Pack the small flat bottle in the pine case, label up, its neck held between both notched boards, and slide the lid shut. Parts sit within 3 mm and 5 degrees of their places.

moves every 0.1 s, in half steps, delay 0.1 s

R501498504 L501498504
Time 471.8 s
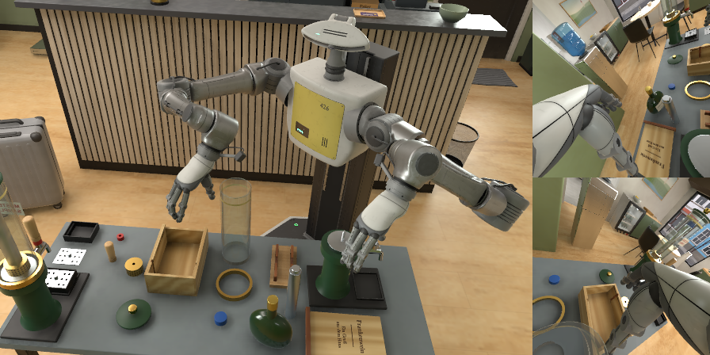C538 R458701470500600500427500432104t509490633i525612635m507613635r489613631e432663562 L562680417500600500573500568104t509510633i525388635m507387635r489387631e655675452

Li499500500m500502500
Li497500500m499521498r499511501
Li494500500m498547484r499545493
Li493500500m500557458r500563468
Lm501539455r501551444
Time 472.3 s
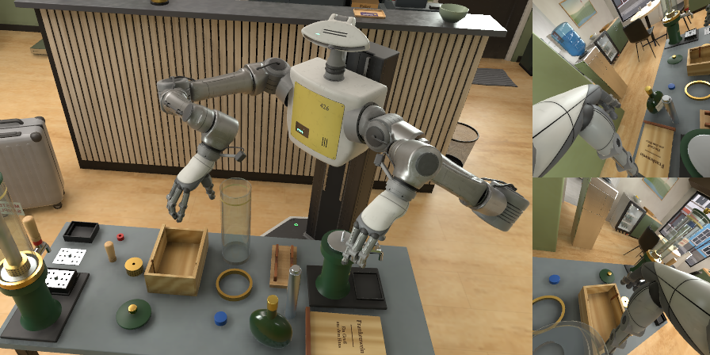C538 R458701470500600500427500432104t509490633i525612635m507613635r489613631e432663562 L562680417500600500573500568087t509510633i520388635m505426625r487421628e655675452

Lm502515469r502522452
Lm501504488r501504475
Lm500501493r500500492
Lm500500495
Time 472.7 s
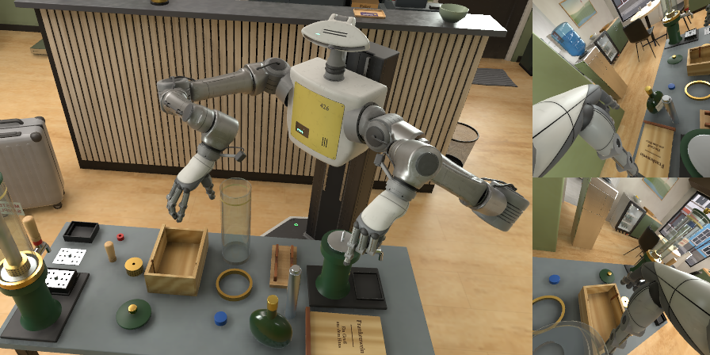C538 R458701470500600500427500432104t509490633i525612635m507613635r489613631e432663562 L562680417500600500573500568073t509510633i517389635m507453585r489457574e655675452

Ri499500500m500498500
Ri497500500m499479498r500489501
Ri494500500m498453484r499455493
Ri493500499m500443458r499437468
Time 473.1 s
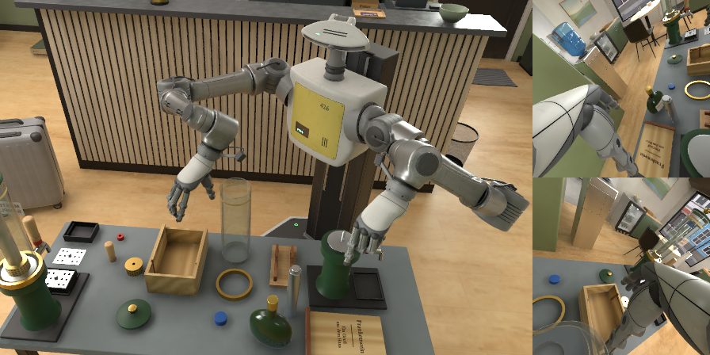C538 R458701470500600500427500432099t509490633i523612635m506597634r489604632e432663562 L562680417500600500573500568073t509510633i517389635m507453580r489457571e655675452

Rm501461455r500449443
Rm502484469r500478451
Rr501496479
Rm500499493r501500494
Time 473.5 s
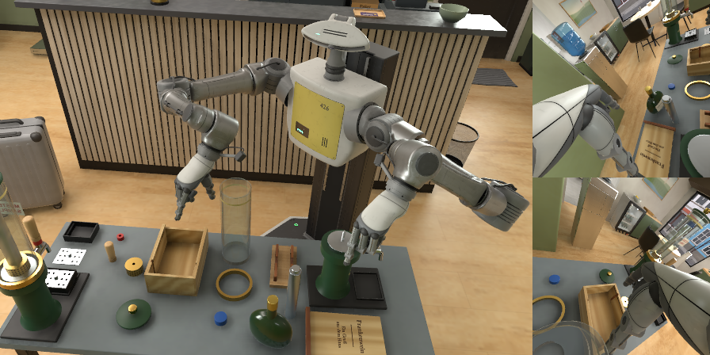C538 R458701470500600500427500432073t509490633i517612634m506547586r488543575e432663562 L562680417500600500573500568073t509510633i517389635m507453580r489457571e655675452

Rm500500495r501501497
B500498501
B500492504
B501484507
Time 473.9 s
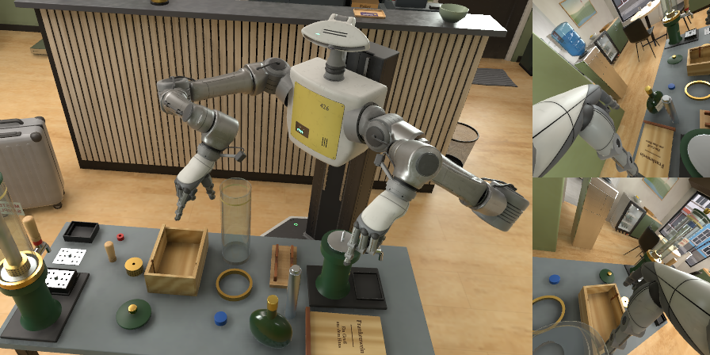C538 R458701470500600500427500432073t509490633i517612634m507547580r489544572e432663562 L562680417500600500573500568073t509510633i517389635m507453580r489457571e655675452

R497498505 B501476511
B501468515
B501461518
B502454521
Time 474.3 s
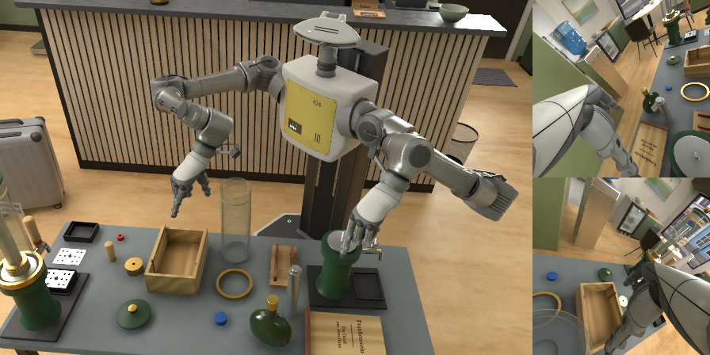C538 R454701474500600500430500429073t509490633i517612634m507547580r489544572e426663565 L560680425500600500570500571073t509510633i517389635m507453580r489457571e652675462

B503448524
B503442527
B504438529
B504434530
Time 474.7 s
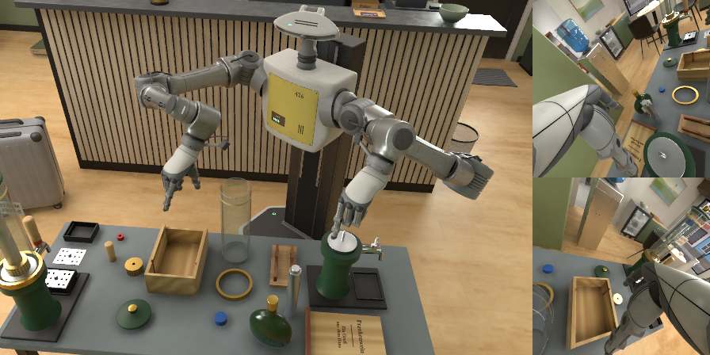C538 R447701481500600500435500424073t509490633i517612634m507547580r489544572e413663570 L556680440500600500565500576073t509510633i517389635m507453580r489457571e645675482

B504430532
B504428533
B504427534
B504426534
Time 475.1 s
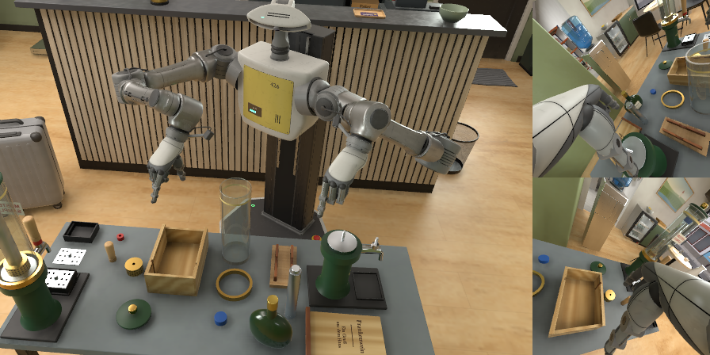C538 R435700490500600500442500418073t509490633i517612634m507547580r489544572e394663575 L548680460500600500558500582073t509510633i517389635m507453580r489457571e633675509

B504427534
B504428533
B504430532
L500498502 B504433531
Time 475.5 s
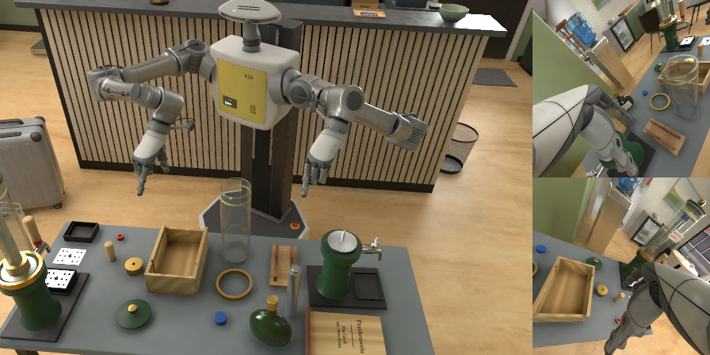C538 R423701498500600500451500413073t509490633i517612634m507547580r489544572e373663578 L538680479500600500549500587073t509510633i517389635m507453580r489457571e618675537

B504438529
B503443526
B502448524
B502454521
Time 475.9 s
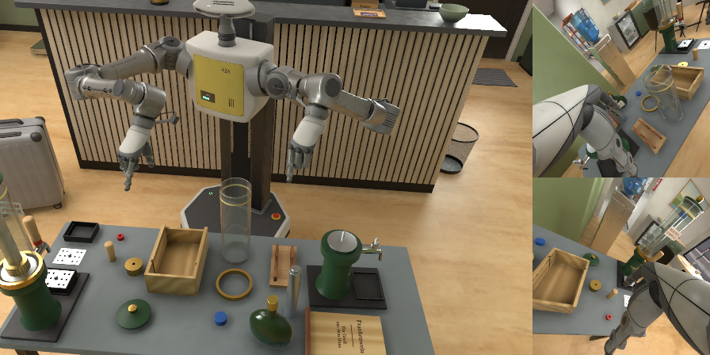C538 R411701504500600500458500409073t509490633i517612634m507547580r489544572e355663579 L528680494500600500542500591073t509510633i517389635m507453580r489457571e602675559

B502461518
B502469515
B501476511
B500484507
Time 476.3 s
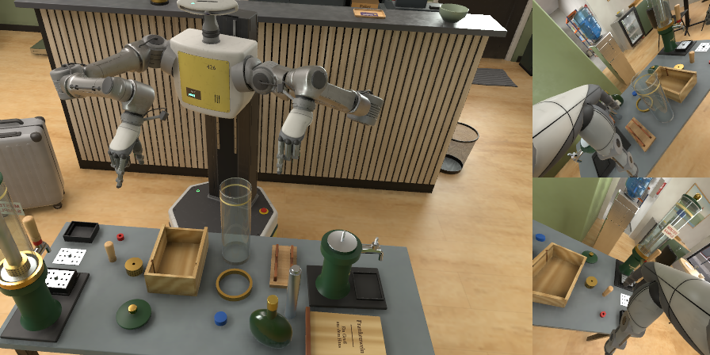C538 R405701506500600500463500407073t509490633i517612634m507547580r489544572e343663579 L521680503500600500537500593073t509510633i517389635m507453580r489457571e591675573

B500492504
hold
hold
hold
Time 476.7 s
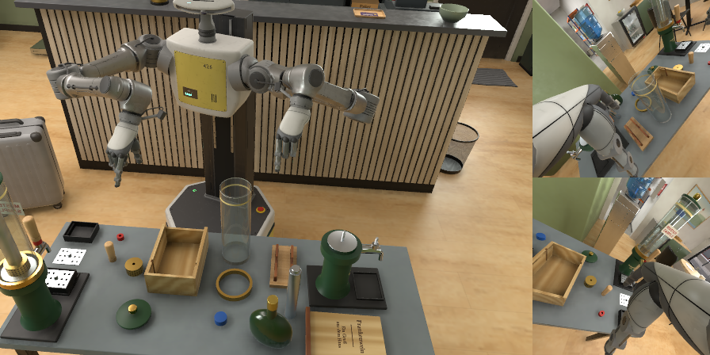C538 R404700507500600500464500407073t509490633i517612634m507547580r489544572e340663579 L520680504500600500536500593073t509510633i517389635m507453580r489457571e588675576

hold
hold
hold
hold
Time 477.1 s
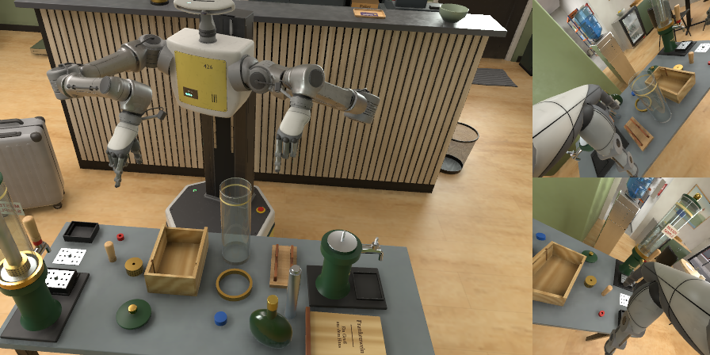C538 R403701507500600500464500407073t509490633i517612634m507547580r489544572e340663579 L520680504500600500536500593073t509510633i517389635m507453580r489457571e589675576

L500498500t500498501i499501500
L498496492496506499500t501494501i500504501
L496500480489514496500t502491500i500506500
L495522466485522495500t502490500i500507499
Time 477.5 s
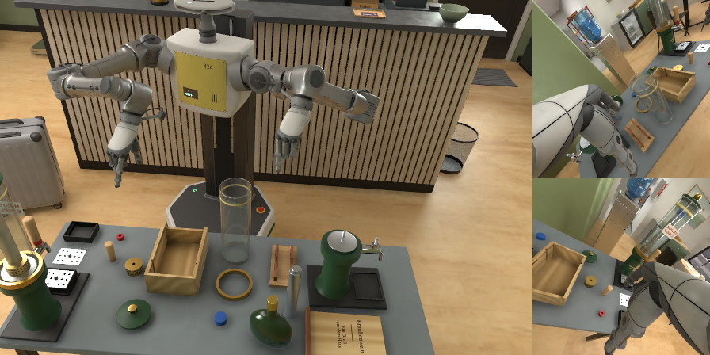C538 R404701507500600500464500407073t509490633i517612634m507547580r489544572e340663579 L520680503501600498539501592067t509507634i516395636m507453580r489457571e588675576

L495546456482528493500t501494499i500507499
L494562452482532493500t501495499i500508499
L495566454482534493500t501493500i500509500
L495566456482534493500t502491500i500510500
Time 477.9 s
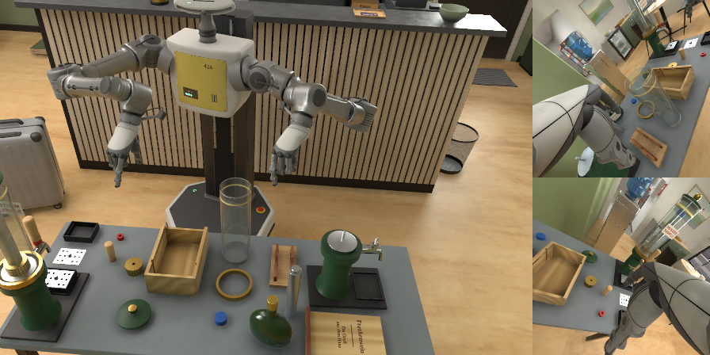C538 R404701507500600500464500407073t509490633i517612634m507547580r489544572e340663579 L519690492504599486558509581051t511496634i517405635m507453580r489457571e587682575

L496568458482536493500t502490500i500510500
L496568460485536495500t502489500i500510500
L496566462486536493500t502489500i500510500
L497564464486536493500t502491500i500504500
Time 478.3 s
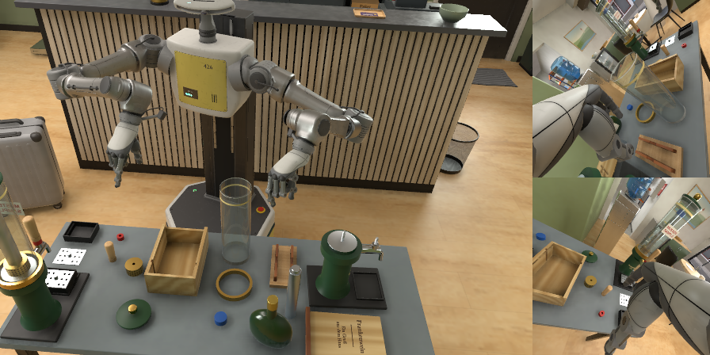C538 R404701507500600500464500407073t509490633i517612634m507547580r489544572e340663579 L518703484503597476575514565034t513485634i516416635m507453580r489457571e585693574

L497564466488536492500t501493500i500504500
L498564468488534492500t499502500i500504500
L496562468488534490500t500488497i501518496m500500498r500499498
L496562470488536490500t500500501i500501500m500500501r501500500
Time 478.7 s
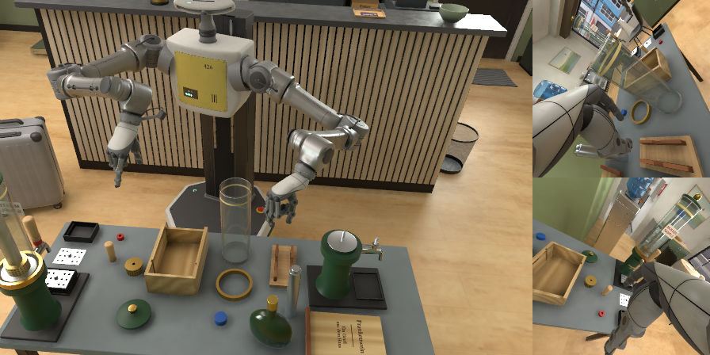C538 R404701507500600500464500407073t509490633i517612634m507547580r489544572e340663579 L518719474501594466591513539023t514477634i517424635m507453580r489457571e582699572

L496558470488536490500t500498501i499497501m500500501
L499558474489536488500t500491499i501507499m500500499r500500499
L499556476489534486500t500499500i499498500m500500499r499500500
L498554480487532488500m500500501r500500501
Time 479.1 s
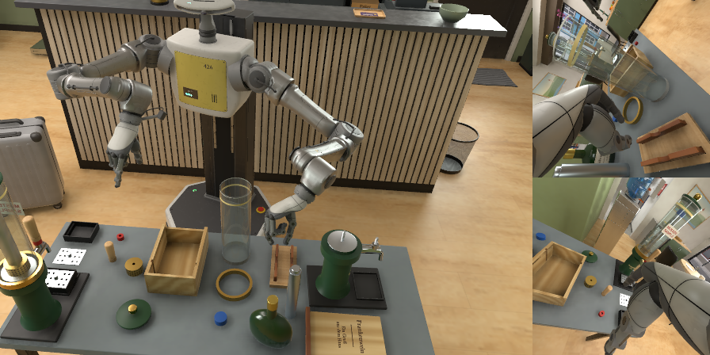C538 R404701507500600500464500407073t509490633i517612634m507547580r489544572e340663579 L517732468499591459599507513010t515469633i517432634m507453579r489456570e577703568

L497552484489530488500i499493501m500500501r500500501
L498544492492522491500
L500532498495512495500t500501500
L500516502
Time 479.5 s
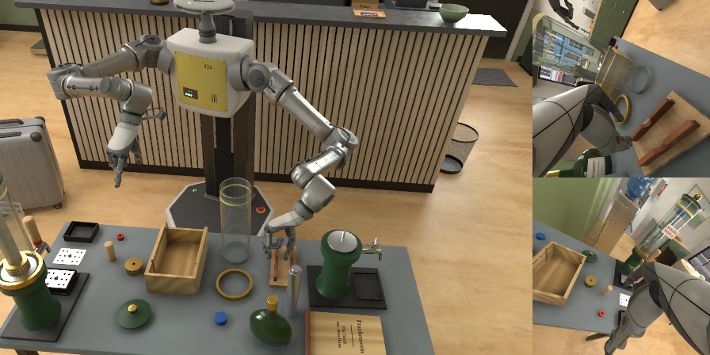C538 R403701507500600500464500407073t509490633i517612634m507547580r489544572e340662579 L517743464496589454600501494018t515473634i516425635m507453580r489457571e573707564

hold
hold
L498498502
hold
hold
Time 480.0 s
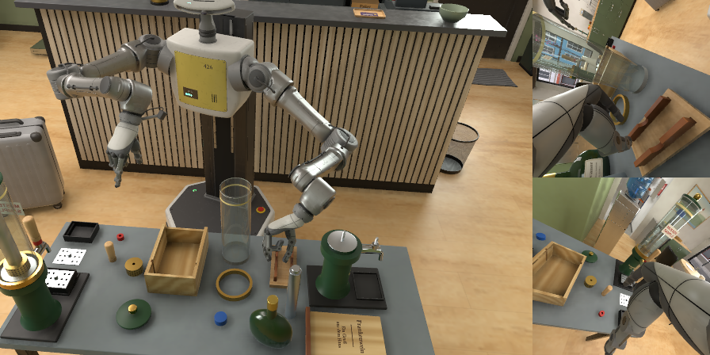C538 R403701507500600500464500407073t509490633i517612634m507547580r489544572e340663579 L517744464497588453600500493018t515473634i516425635m507453580r489457571e572708564

L499494504
hold
hold
hold
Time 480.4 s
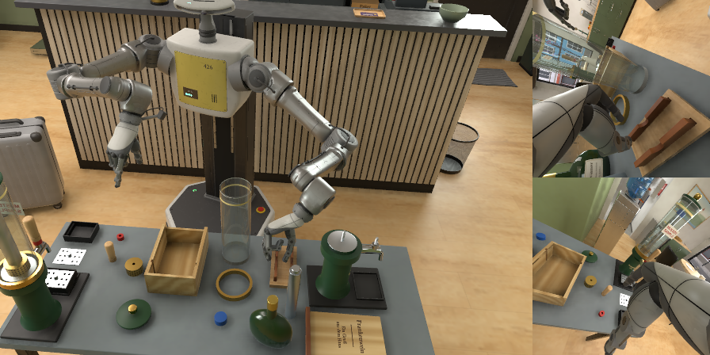C538 R404701507500600500464500407073t509490633i517612634m507547580r489544572e340663579 L517744464497588453600500493018t515473634i516425635m507453580r489457571e573708564

L499506504t500499500
L499516504t501496500i500503500
L499522504t501495500i500504500
L498524502i500504500
L498524502t501496500i500504500
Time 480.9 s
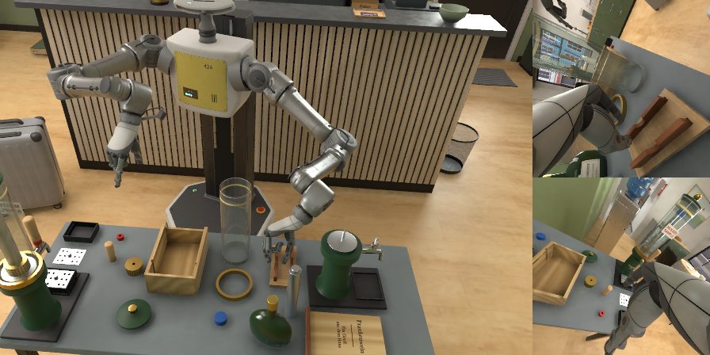C538 R404701507500600500464500407073t509490633i517612634m507547580r489544572e340663579 L517747464497588453600500493013t515470634i516428635m507453580r489457571e572710565

L498522502i500504500
L500516502t500497500i500504500
L500510502t500497500i500504500
L498504502t500497500i500504500
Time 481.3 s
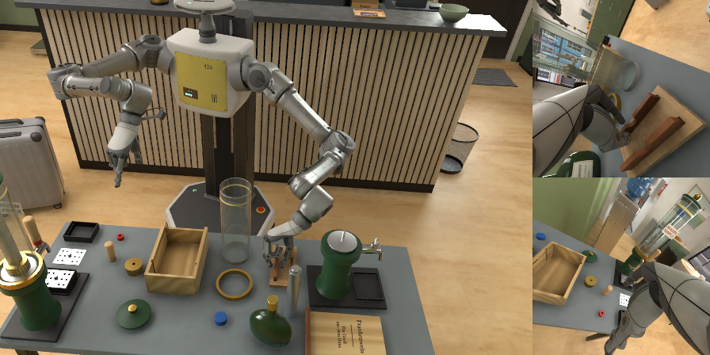C538 R404701507500600500464500407073t509490633i517612634m507547580r489544572e340663579 L517752464497588453600500493007t516466634i517432635m507453580r489457571e571712566

Lt500497500i500504500
Lt501496500i501505500
Li501505500
Lt501496500i501505500
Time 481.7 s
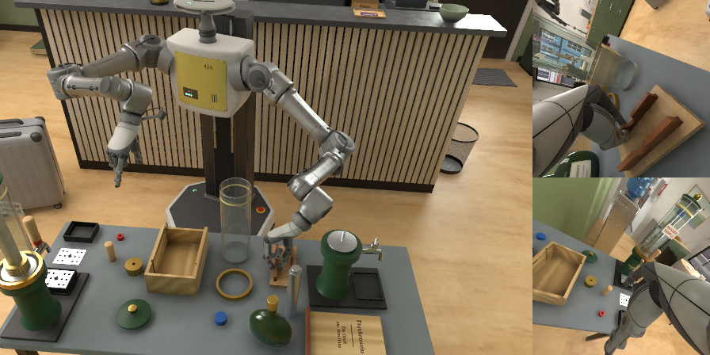C538 R404701507500600500464500407073t509490633i517612634m507547580r489544572e340663579 L517753464497588453600500493001t516462634i517437635m507453580r489457571e571712566

Lt500499500i500501500
L501494504t501492497i501508496m500500499r500500499
L501480504t502484494i503516493m500500496r500500497
L498462502t502480492i504520491r500500497
